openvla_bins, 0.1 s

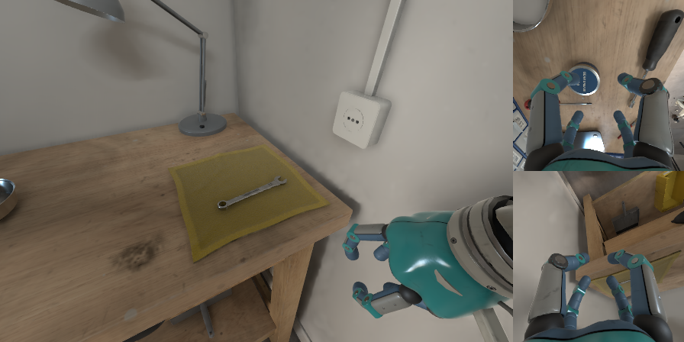R 141 120 257, -16 51 85, -70 -66 27, 39, tips 0 -26 123, 26 0 123, 0 26 123, -26 0 123. L -601 117 184, -8 81 58, 97 20 -14, 74, tips 0 44 123, 43 0 124, 0 -44 123, -44 0 124. Base. Camera 318, 0 -81 -59

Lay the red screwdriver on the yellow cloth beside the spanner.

128 128 128 128 128 128 80 128 128 128 128 128 128 128 128 128 128 128 128 128 128 128 128 128 128 151 128 128 128 128 128 128 128 128 128 128 128 128 128 128 128
